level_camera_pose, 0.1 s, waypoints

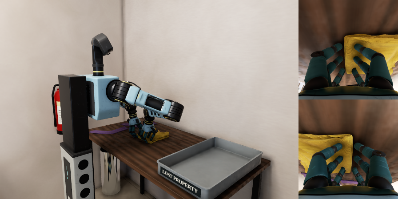R -14 538 1358, -8 96 27, -76 11 -64, 27, tips 18 -21 131, 19 22 131, -19 22 131, -19 -22 131. L -83 539 1439, 24 96 -13, 76 -11 64, 27, tips 18 21 131, 19 -22 131, -19 -22 131, -19 22 131. Base. Camera 562, 0 18 98, 100 0 0
R496635590492596527424511436027t500500500i500500500m500500500r500500500 L479635610524596487576489564027t500500500i500500500m500500500r500500500 B500500500

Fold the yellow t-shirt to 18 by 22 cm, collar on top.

R496635590491596526424510436026 L479635610524596487576490564027r500499500
